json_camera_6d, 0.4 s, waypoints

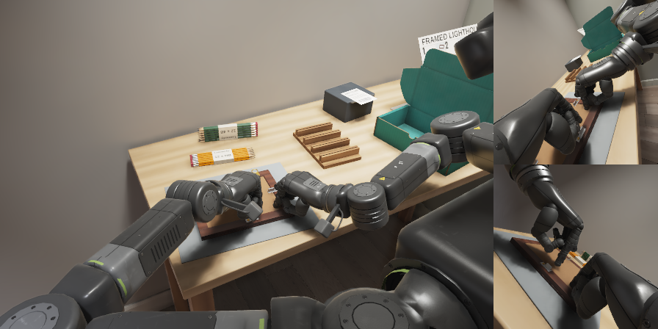R 73 93 852, -44 47 77, -59 -79 15, 0, tips 21 44 80, 17 48 125, 7 44 75, -10 40 66, -22 39 60. L 24 95 811, 31 59 74, -39 79 -46, 0, tips 21 -44 80, 18 -48 125, 6 -44 74, -10 -40 66, -23 -39 60. Base. Camera 608, -2 -80 -60
{"right": {"position": [0.073, 0.093, 0.852], "rotation": [-0.680, 0.384, -0.624, -0.589, -0.793, 0.154], "gripper": 0.000, "thumb": [0.021, 0.044, 0.080], "index": [0.017, 0.048, 0.125], "middle": [0.007, 0.044, 0.075], "ring": [-0.010, 0.040, 0.066], "little": [-0.022, 0.039, 0.060]}, "left": {"position": [0.024, 0.095, 0.811], "rotation": [0.865, 0.146, -0.480, -0.392, 0.795, -0.463], "gripper": 0.000, "thumb": [0.021, -0.044, 0.080], "index": [0.018, -0.048, 0.125], "middle": [0.006, -0.044, 0.074], "ring": [-0.010, -0.040, 0.066], "little": [-0.023, -0.039, 0.060]}, "base": [0.000, 0.000, 0.000]}

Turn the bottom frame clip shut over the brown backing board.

{"right": {"position": [0.076, 0.107, 0.861], "rotation": [-0.681, 0.392, -0.618, -0.603, -0.779, 0.171], "gripper": 0.000, "thumb": [0.021, 0.044, 0.080], "index": [0.020, 0.034, 0.119], "middle": [0.007, 0.044, 0.075], "ring": [-0.010, 0.040, 0.066], "little": [-0.022, 0.039, 0.060]}, "left": {"position": [0.019, 0.114, 0.812], "rotation": [0.919, 0.026, -0.393, -0.243, 0.823, -0.514], "gripper": 0.000, "thumb": [0.021, -0.044, 0.080], "index": [0.017, -0.049, 0.125], "middle": [0.006, -0.044, 0.074], "ring": [-0.010, -0.040, 0.067], "little": [-0.022, -0.038, 0.060]}, "base": [0.000, 0.000, 0.000]}
